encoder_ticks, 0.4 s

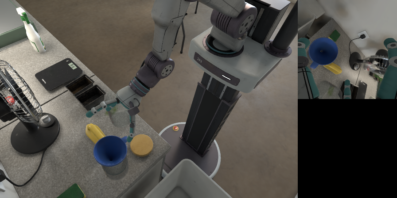R joints 7 47 127 -48 65, 535 -56 324, 80 -10 -59, 13 -93 34, 119, tips 0 -81 115, 69 40 116, -69 40 116. Torso joints 919. Camera 674 256 858, -43 -44 -79, -73 68 2
2126,2578,3498,1501,2793,119,0,-81,115,69,40,116,-69,40,116,919

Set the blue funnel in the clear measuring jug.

2104,2712,3413,1442,2727,119,0,-82,114,72,41,114,-71,41,114,919
